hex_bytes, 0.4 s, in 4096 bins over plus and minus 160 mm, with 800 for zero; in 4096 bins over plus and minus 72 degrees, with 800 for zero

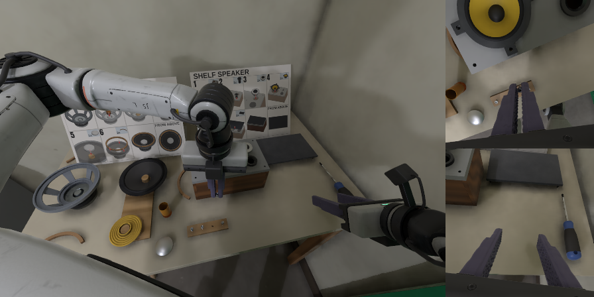R 283 422 220, -7 77 64, 100 0 10, 60. L -15 410 237, 0 100 0, 100 0 -5, 7. Base. Head 18 46. Camera 535, 0 72 70, 100 0 0

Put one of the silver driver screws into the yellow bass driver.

800800800800800800877BD99176497FD7FC776FFF800800800800800
